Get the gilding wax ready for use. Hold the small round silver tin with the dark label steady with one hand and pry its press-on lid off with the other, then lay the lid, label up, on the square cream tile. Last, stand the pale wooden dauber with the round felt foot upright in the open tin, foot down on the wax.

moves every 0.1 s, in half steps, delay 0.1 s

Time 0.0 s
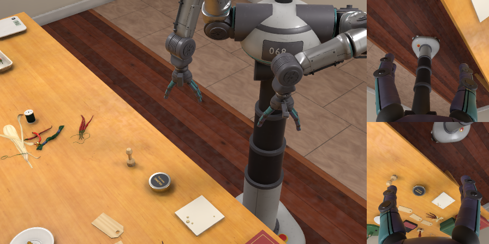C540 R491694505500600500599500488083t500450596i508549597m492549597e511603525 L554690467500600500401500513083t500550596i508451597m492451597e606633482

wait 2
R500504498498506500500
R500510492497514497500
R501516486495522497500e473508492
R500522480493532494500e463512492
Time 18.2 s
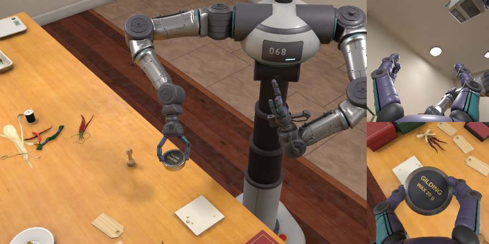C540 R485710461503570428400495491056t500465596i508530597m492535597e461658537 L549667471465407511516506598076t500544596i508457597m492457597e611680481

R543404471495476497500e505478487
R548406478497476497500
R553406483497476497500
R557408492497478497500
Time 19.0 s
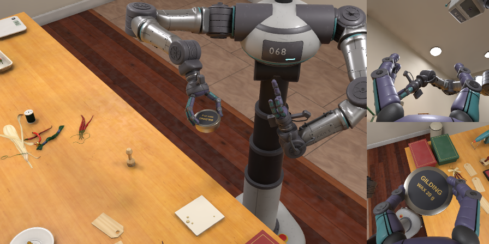C540 R508670456530565430409498458056t500465596i508530597m492535597e463645531 L549667471465407511516506598076t500544596i508457597m492457597e611680481

R568428535497480497500
R572440536497482497500
R576456537497482497500
R582474536497482497500
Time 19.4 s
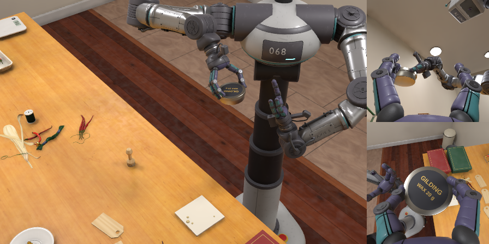C540 R524656463541562434416498446056t500465596i508530597m492535597e466638530 L549667471465407511516506598076t500544596i508457597m492457597e611680481

R586490535498484498500
R581498532498486498500e525476469
R568500527498488500500
R549502519498492500500
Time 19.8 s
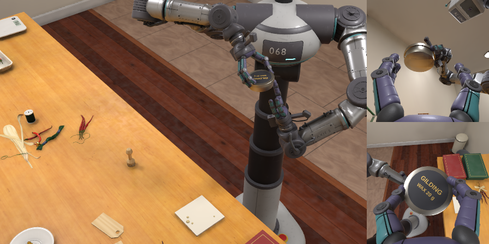C540 R539654470549561437422498437056t500465596i508530597m492535597e471632525 L549667471465407511516506598076t500544596i508457597m492457597e611680481

R532500513498494498500
R515500507
hold
R500500500
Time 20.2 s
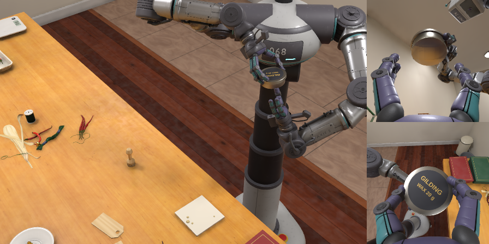C540 R547654473552560439425498434056t500465596i508530597m492535597e474629522 L549667471465407511516506598076t500544596i508457597m492457597e611680481

hold
L500498502t500498500i500501500m500501500
L499490504504500501500t500494500i500504500m500504500
L497480505506500501500t500495500
L495472505506500501500i500504500m500504500
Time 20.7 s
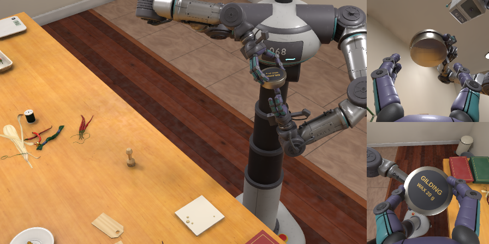C540 R547654473552560439425498434056t500465596i508530597m492535597e474629521 L549666472465407510516504599070t500540596i508459597m492459597e611680481

L495468505506500501500t500498500i500504500m500504500
L497472503i500504500m500504500
L498482502t500498500i500504500m500504500
L498490502t500498500i500504500m500504500
